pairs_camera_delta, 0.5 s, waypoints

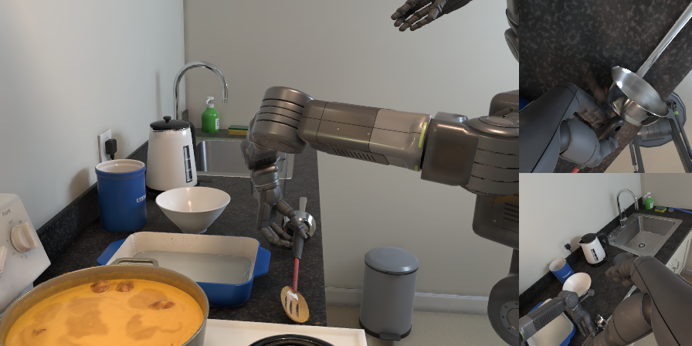R 323 -327 1102, -71 69 -12, -36 -22 91, 96, tips 15 -12 123, 21 106 124, 4 106 125, -13 107 122, -28 104 102. L 90 151 1226, 73 66 -16, 54 -70 -46, 8, tips 15 -35 124, 21 -58 125, 5 -58 126, -12 -56 120, -27 -53 109. Camera 548, 2 -95 -30

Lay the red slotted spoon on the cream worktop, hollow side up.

R: position x=-1 y=+0 z=+0 | L: position x=-2 y=+12 z=+5 rotation rx=-1.8 ry=-6.7 rz=+10.2 grip=-8 thumb thumb_x=+0 thumb_y=+1 thumb_z=+0 index index_x=+0 index_y=-1 index_z=+0 middle middle_x=+0 middle_y=-1 middle_z=+0 ring ring_x=+0 ring_y=-1 ring_z=+0
